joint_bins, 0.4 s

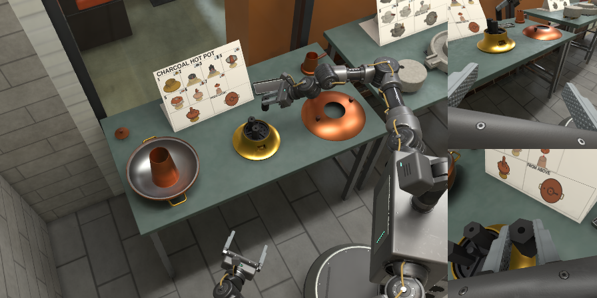R joints 51 81 -50 108 -38 -25 -79, 598 -533 177, 83 -1 -55, -2 -100 0, 28. L joints 69 47 -69 92 -39 46 -135, 542 133 207, -12 -97 -20, -97 16 -18, 110. Torso joints 620. Base. Camera 436 681 1623, 16 -53 -83, -97 -23 -4

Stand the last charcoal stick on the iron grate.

140 107 131 161 90 90 165 0 128 128 128 128 128 128 128 255 128 128 128 128
